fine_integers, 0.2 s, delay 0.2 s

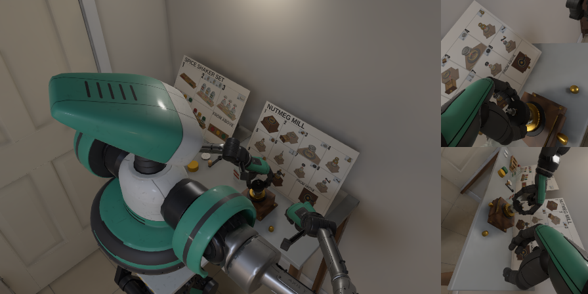R 354 -225 1035, 30 -2 -95, 32 94 8, 33, tips 15 23 124, 24 70 125, 6 71 125, -10 40 66, -22 39 59. L 421 -4 1000, 1 2 -100, -85 53 0, 43, tips 15 -16 124, 24 -74 125, 6 -75 125, -9 -41 58, -21 -40 52. Base. Camera -302 -527 2051, 51 51 -70, 70 -71 -1
35409,-22537,103485,4832,27922,489,3295,1520,2266,12403,2414,7012,12501,608,7112,12525,-978,4029,6583,-2163,3896,5943,42128,-352,99958,-15080,27364,199,4286,1467,-1635,12436,2410,-7391,12528,642,-7452,12502,-949,-4050,5793,-2112,-4008,5249,0,0,0

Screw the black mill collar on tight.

35475,-22547,103462,4834,27928,483,3265,1532,2269,12404,2413,7017,12499,606,7106,12453,-981,4020,6584,-2099,3972,5860,42146,-361,99700,-2454,31207,142,2791,1590,-4079,11925,2270,-6241,12318,626,-6393,12242,-1000,-4137,5674,-2101,-4083,5170,-2,-1,-2
